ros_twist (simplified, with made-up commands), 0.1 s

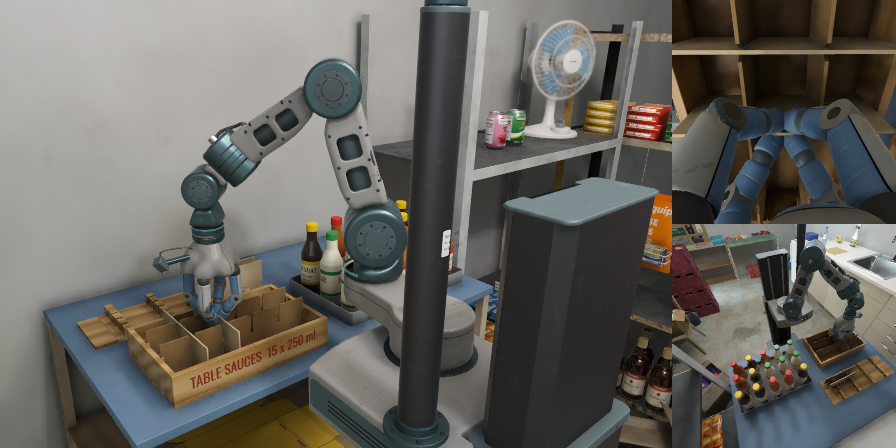R 432 212 97, 3 -2 -100, 72 -69 4, 2, tips 0 -11 155, 11 0 157, 0 11 157, -11 0 156. Base. Camera -470 641 613, 73 -60 -32, -63 -78 1

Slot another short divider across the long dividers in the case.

twist: {linear: {x: 0.000, y: -0.006, z: -0.035}, angular: {x: 0.00, y: 0.00, z: 0.00}}
gripper: {position: 0.000}
thumb: {thumb_x: 0.000, thumb_y: -0.068, thumb_z: 0.068}
index: {index_x: 0.082, index_y: 0.010, index_z: 0.107}
middle: {middle_x: 0.010, middle_y: 0.082, middle_z: 0.107}
ring: {ring_x: -0.072, ring_y: 0.010, ring_z: 0.104}
cmd_vel: {linear: {x: 0.000, y: 0.000}, angular: {z: 0.00}}
